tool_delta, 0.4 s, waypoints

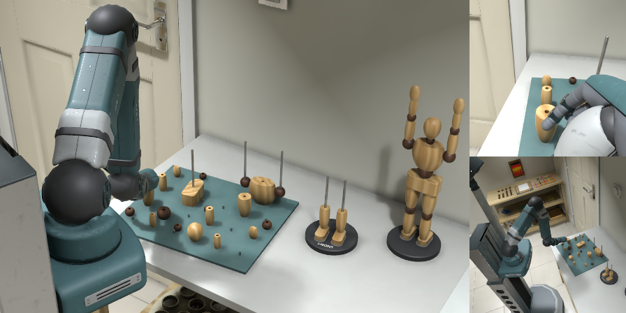R -248 1116 1580, -42 79 45, 72 -1 69, 25, tips 15 19 125, 16 74 126, 6 43 74. Camera 1194, 0 54 84, 100 0 0

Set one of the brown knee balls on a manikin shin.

R486494529501502501501t500499500i500500500m500500499
